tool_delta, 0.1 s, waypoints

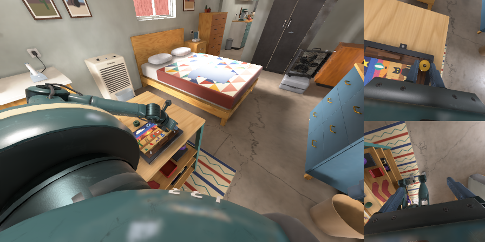R 375 253 33, 0 100 0, 77 0 -64, 110. L -47 493 468, 35 84 42, 78 -1 -63, 27. Base. Head 39 44. Camera 572, 0 69 72, 100 0 0

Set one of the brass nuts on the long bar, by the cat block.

R500500500 L496501508499499500490 B500500500 E497500
